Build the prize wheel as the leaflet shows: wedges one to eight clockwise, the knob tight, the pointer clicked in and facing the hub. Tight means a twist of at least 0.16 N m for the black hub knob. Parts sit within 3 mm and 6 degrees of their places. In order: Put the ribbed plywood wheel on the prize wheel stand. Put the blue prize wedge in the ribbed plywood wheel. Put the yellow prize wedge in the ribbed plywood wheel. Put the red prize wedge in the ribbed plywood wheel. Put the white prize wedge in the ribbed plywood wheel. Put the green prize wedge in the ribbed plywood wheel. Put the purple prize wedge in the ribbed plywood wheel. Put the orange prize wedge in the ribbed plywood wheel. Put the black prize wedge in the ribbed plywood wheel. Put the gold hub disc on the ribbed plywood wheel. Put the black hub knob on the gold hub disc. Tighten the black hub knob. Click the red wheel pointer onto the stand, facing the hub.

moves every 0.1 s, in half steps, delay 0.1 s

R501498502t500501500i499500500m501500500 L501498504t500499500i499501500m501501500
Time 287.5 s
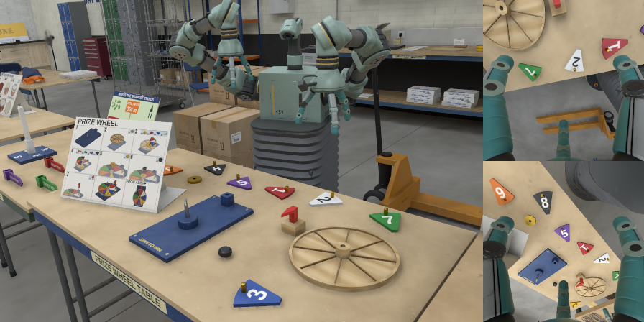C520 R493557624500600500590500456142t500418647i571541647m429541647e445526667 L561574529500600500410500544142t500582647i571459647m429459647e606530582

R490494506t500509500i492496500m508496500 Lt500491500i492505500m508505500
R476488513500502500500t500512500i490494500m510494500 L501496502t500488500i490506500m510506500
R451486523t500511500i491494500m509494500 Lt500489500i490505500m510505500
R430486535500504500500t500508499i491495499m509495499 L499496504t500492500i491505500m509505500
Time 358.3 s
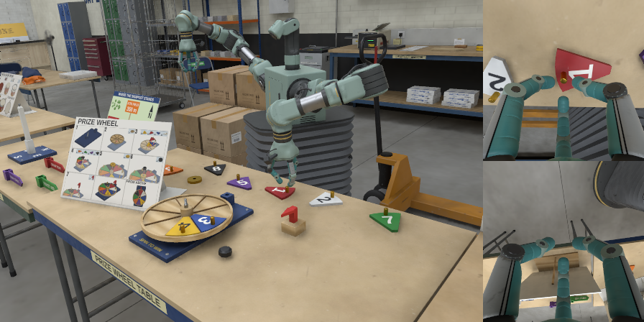C520 R434564780500600500513500401030t500477647i520512647m480512647e492535807 L535633565507599510402505519029t500523646i520489646m481489647e598552554

L503534503t500489500i490506500m510506500
L503540503t500489501i490505500
L502532500t500494497i490505495m510506495
L502518500t500485491i479512486m521512486
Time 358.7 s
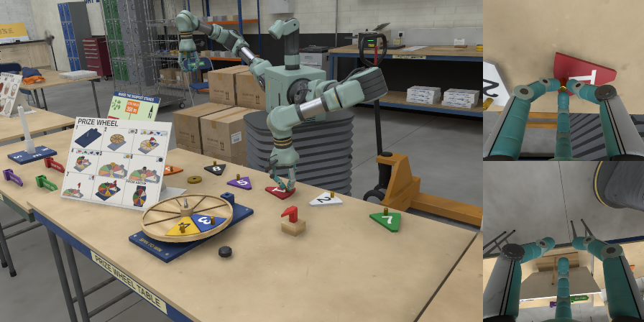C520 R434564780500600500513500401030t500477647i520512647m480512647e492535807 L535639566508599510402506518010t500513647i512493647m489493647e597555553

Lt500483490i479513485m522513484
Lt500480489i476514483m526515481
Lt500475484i470518475m532518473
Lt500474483i469519473m532519472
Lt500475483i470519474
Lt500476484i471518475m531519473
L502498500
L502486500501498502500t500477485i472518476m530518474
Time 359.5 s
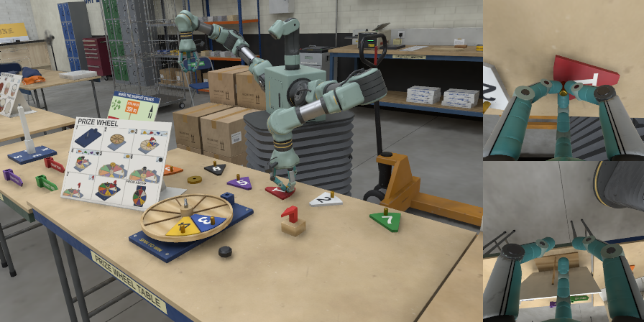C520 R434564781500600500513500401030t500477647i520512647m480512647e492535807 L535640566507599510402505518005t500510645i509494645m491495645e596556552

L500470500500494500500
L493448496500480500500
L484432490498464500500
L460426478498450500500i472518477m529518475
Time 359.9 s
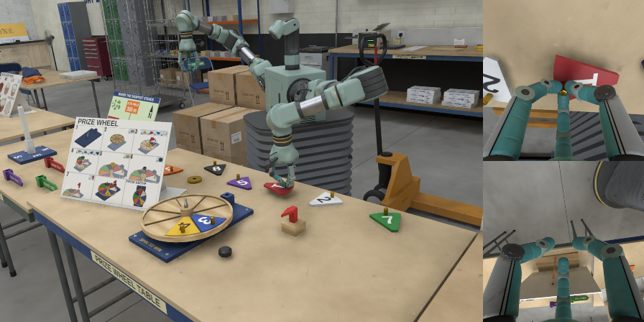C520 R434564780500600500513500401030t500477647i520512647m480512647e492535807 L534632565506599510400505507005t500511645i509494645m491495645e597553554

L440430469497442497500e462536477
L434450468499446496500e450562467
L442470469499456498500e452566470
L451482472499464498500i473518478m529517476e450548478
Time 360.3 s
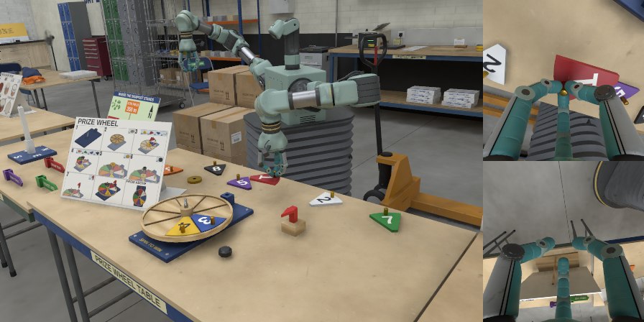C520 R434564780500600500513500401030t500477647i520512647m480512647e492535807 L522623559504599511404507474005t500511645i509495645m491495645e590561549

L453484474499466498500e454506487
L447488471499462498500e445460497
L436488468498456500500t500478486i473517478e435432505
L424492463498452500500e422436506
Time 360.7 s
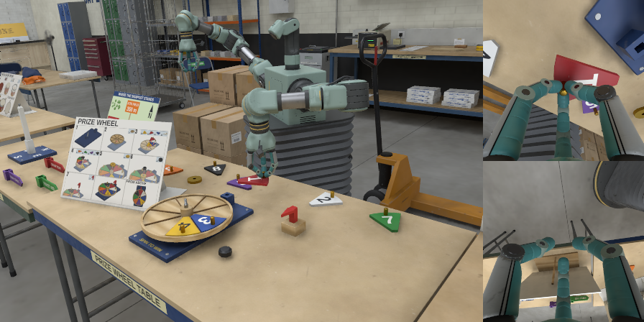C520 R434564780500600500513500401030t500477647i520512647m480512647e492535807 L514621554504599511412509454005t500511645i509495645m491494645e583561548

L413494459499444498500i474517478m528517477
L404498452499438498500
L399500449499436498500
L403502452499438498500
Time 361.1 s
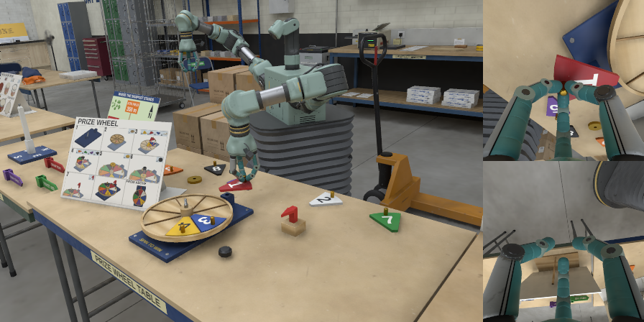C520 R434564780500600500513500401030t500477647i520512647m480512647e492535807 L498620546503599512434510426005t500511645i509495645m491495645e567550549

L414502457499442498500
L428502464500452500500
L443504470500466500500
L460506478500480502500
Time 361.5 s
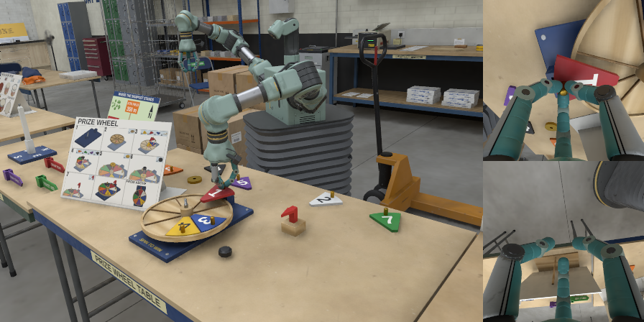C520 R434564780500600500513500401030t500477647i520512647m480512647e492535807 L481622538501599513465512407005t500511645i509495645m491495645e546547553

L475508486498490501500
L487506493i474517479m527518477
hold
hold
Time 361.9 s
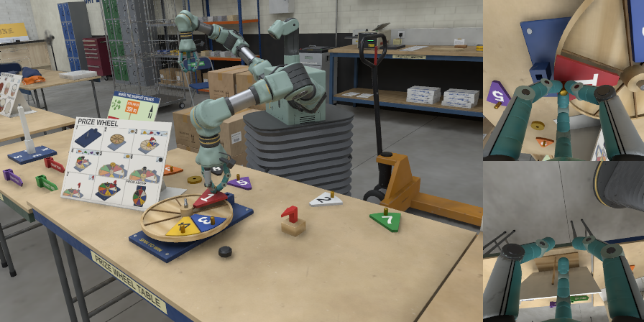C520 R434564780500600500513500401030t500477647i520512647m480512647e492535807 L477623536500599512470511405005t500511645i509495645m491495645e542548553

hold
L502502500503500503500
L502508500505498503500
L502510500
L502510500
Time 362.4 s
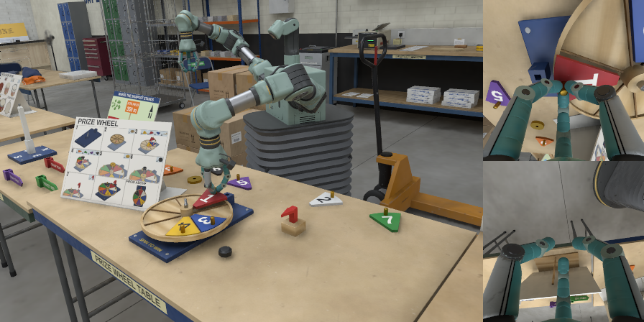C520 R434564780500600500513500401030t500477647i520512647m480512647e492535807 L477624536498599514470513405005t500511645i509495645m491495645e542550553

L499506498
L497504495498500501500
L499504498495500505500
L502506500492500506500e516512492
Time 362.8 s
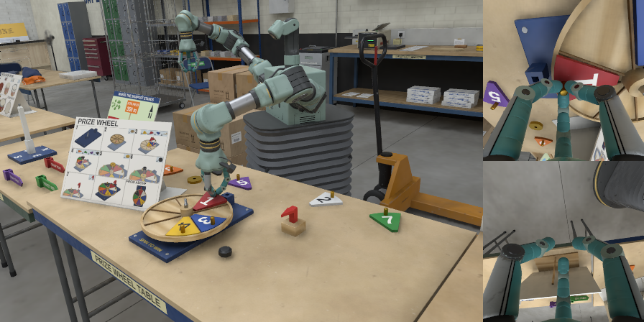C520 R434564780500600500513500401030t500477647i520512647m480512647e492535807 L476626535498599514470513405005t500511645i509495645m491495645e541550553

L505506503492500508500
L507506504492500508500
hold
L503500503
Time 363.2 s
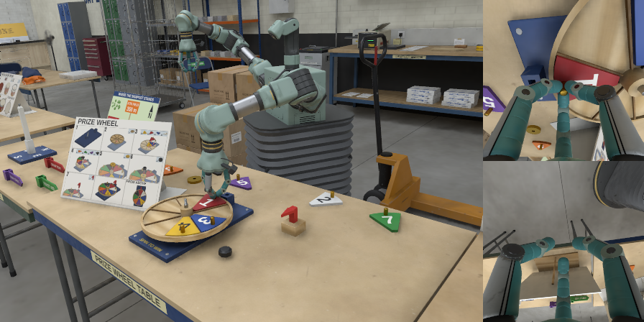C520 R434564780500600500513500401030t500477647i520512647m480512647e492535807 L476628535493599508470506405005t500511645i509495645m491495645e546552551

Li475517480m527518478
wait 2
Lt500483491i480514486m521514485
L502496500t500494497i493505496m508505496
Lt500501500i500499500m499500500
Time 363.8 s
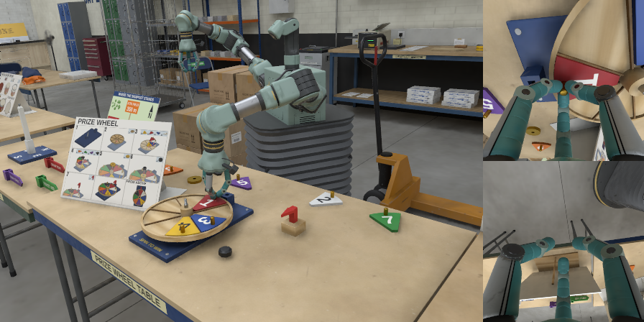C520 R434564780500600500513500401030t500477647i520512647m480512647e492535807 L476628535493599508470505405006t500511645i510495645m491495646e546552551

L502494500t500502500i502499500m498499500
L502486500t500503499i502498499m498498499
L504478501t500503499i503498499m497498499
L510470502t500509500i508495500m492495500
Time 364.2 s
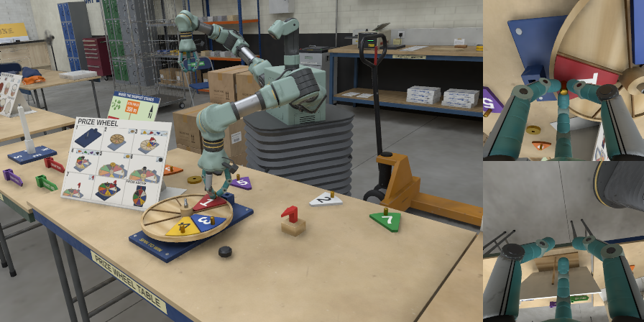C520 R434564780500600500513500401030t500477647i520512647m480512647e492535807 L476626535493599508470505405012t500515645i512493645m488493645e547551551

L521468505500502500500t500507501i507496501
L550472508498506500500m494497501
L577480512499510498500t500502501i503498501
L607486517499512498500
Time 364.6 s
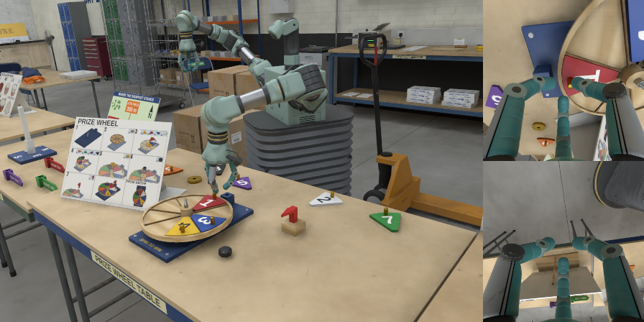C520 R434564780500600500513500401030t500477647i520512647m480512647e492535807 L482622536493599507468505406027t500522646i518489646m481489646e551549551

L620490521499514498500
L610494520499512498500e608540489
L590496518497510497500e589554490
L579498515497508495500
